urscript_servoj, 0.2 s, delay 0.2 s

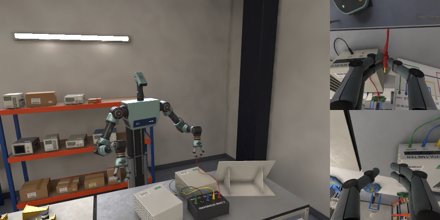R joints 2 31 118 22 -95 -78, 493 -369 231, 39 -12 -91, 3 99 -12, 24, tips 0 -21 145, 12 20 146, -12 20 147. L joints -4 41 114 44 -89 -93, 442 357 187, 23 -11 -97, 34 94 -2, 6, tips 0 13 144, 12 -9 146, -12 -10 145. Torso joints 916. Base. Camera 1664 -770 939, -83 53 -19, 54 84 -2
servoj([0.0411, 0.5381, 2.0530, 0.3807, -1.6598, -1.3634]) # right
rq_move(207) # right
set_thumb([0.000, -0.021, 0.145]) # right
set_index([0.012, 0.020, 0.146]) # right
set_middle([-0.012, 0.020, 0.147]) # right
servoj([-0.0783, 0.7158, 1.9935, 0.7756, -1.5557, -1.6274]) # left
rq_move(244) # left
set_thumb([0.000, 0.013, 0.144]) # left
set_index([0.012, -0.009, 0.146]) # left
set_middle([-0.012, -0.010, 0.145]) # left
set_torso([0.916])
set_base([0.000, 0.000, 0.0000])

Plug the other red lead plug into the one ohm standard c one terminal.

set_middle([-0.012, 0.021, 0.146]) # right
servoj([-0.0164, 0.3844, 1.8094, 0.4175, -1.6588, -1.7120]) # left
rq_move(255) # left
set_thumb([0.000, -0.008, 0.133]) # left
set_index([0.012, 0.011, 0.135]) # left
set_middle([-0.012, 0.009, 0.136]) # left
set_base([0.000, 0.000, 0.0002])
